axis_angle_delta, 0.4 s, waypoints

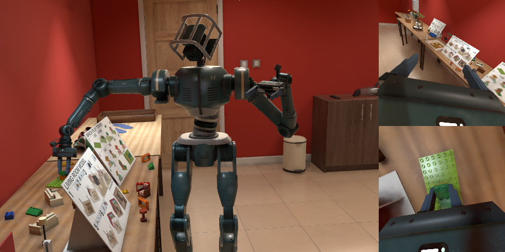R 298 -686 48, 34 -3 -94, -7 -100 0, 31. L 417 281 433, 80 -56 -22, -57 -82 3, 110. Base. Camera 2034 174 672, -97 -12 -22, -11 99 -4

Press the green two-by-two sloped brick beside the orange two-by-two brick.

right position: 0.1 0.0 -1.5; rotation: 0.05 0.03 1.00 0.5; gripper: 0.0
left position: 0.0 0.0 0.0
base: 0.0 0.0 0.0
